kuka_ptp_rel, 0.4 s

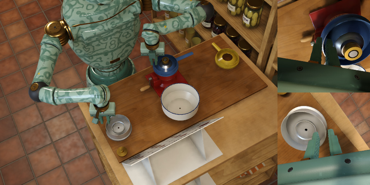R joints 92 41 -74 100 -144 127 39, 542 -208 103, -1 -4 -100, -46 -89 4, 20. L joints 111 39 -84 131 138 -116 -79, 387 131 163, 0 1 -100, 51 86 1, 10. Torso joints 199. Base. Camera 1457 -351 1533, -56 20 -81, 44 89 -8

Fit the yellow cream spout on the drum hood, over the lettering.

R: PTP_REL {A1 0.04, A2 -0.07, A3 -0.03, A4 0.00, A5 -0.03, A6 0.05, A7 0.04}
L: PTP_REL {A1 7.46, A2 2.29, A3 1.07, A4 -2.22, A5 9.28, A6 -2.37, A7 -0.35}
L: GRIP(9.8)
